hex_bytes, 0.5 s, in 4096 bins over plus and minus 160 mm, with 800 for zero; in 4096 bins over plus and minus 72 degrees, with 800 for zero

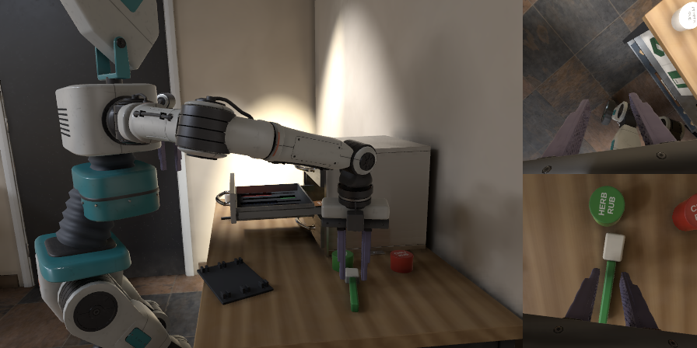R 183 375 756, 2 99 14, 98 0 -19, 33. L -368 258 1478, 0 100 0, 90 0 -44, 62. Base. Camera 417, -1 20 98, 100 4 0

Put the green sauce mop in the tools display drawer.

7E58048C08008007FFF05800800800800800800830800800800
